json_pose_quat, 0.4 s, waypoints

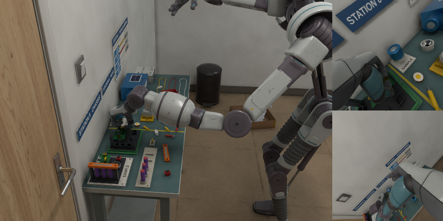R 603 25 1373, 46 73 -51, 70 -65 -30, 119, tips 21 -14 152, 30 130 154, 6 130 155. L 880 230 830, 1 0 -100, -95 33 -1, 4, tips 27 -40 133, 27 -74 136, 9 -55 80. Base. Camera 504 1614 1807, 10 -85 -52, -99 -11 -1
{"right": {"position": [0.603, 0.025, 1.373], "rotation": [0.312, -0.825, -0.278, -0.382], "gripper": 0.119, "thumb": [0.021, -0.014, 0.152], "index": [0.030, 0.130, 0.154], "middle": [0.006, 0.130, 0.155]}, "left": {"position": [0.880, 0.230, 0.830], "rotation": [0.002, -0.581, 0.814, -0.002], "gripper": 0.004, "thumb": [0.027, -0.040, 0.133], "index": [0.027, -0.074, 0.136], "middle": [0.009, -0.055, 0.080]}, "base": [0.000, 0.000, 0.000]}

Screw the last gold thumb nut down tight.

{"right": {"position": [0.603, 0.025, 1.372]}, "left": {"position": [0.879, 0.230, 0.831], "rotation": [0.002, -0.719, 0.695, -0.001], "gripper": 0.010, "thumb": [0.027, -0.035, 0.133], "index": [0.026, -0.080, 0.135], "middle": [0.009, -0.054, 0.082]}}
